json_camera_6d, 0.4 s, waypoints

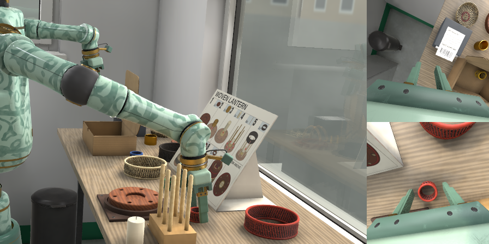R 37 228 1413, 8 96 25, 31 21 -93, 72. L -345 -145 2242, 14 93 33, 49 23 -84, 35. Base. Camera 535, 8 -97 -21
{"right": {"position": [0.037, 0.228, 1.413], "rotation": [0.946, -0.155, 0.284, 0.312, 0.214, -0.925], "gripper": 0.072}, "left": {"position": [-0.345, -0.145, 2.242], "rotation": [0.863, -0.274, 0.424, 0.487, 0.225, -0.844], "gripper": 0.035}, "base": [0.000, 0.000, 0.000]}

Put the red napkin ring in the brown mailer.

{"right": {"position": [0.037, 0.232, 1.414], "rotation": [0.946, -0.158, 0.282, 0.312, 0.213, -0.926], "gripper": 0.072}, "left": {"position": [-0.345, -0.145, 2.242], "rotation": [0.863, -0.274, 0.424, 0.487, 0.225, -0.844], "gripper": 0.035}, "base": [0.000, 0.000, 0.000]}
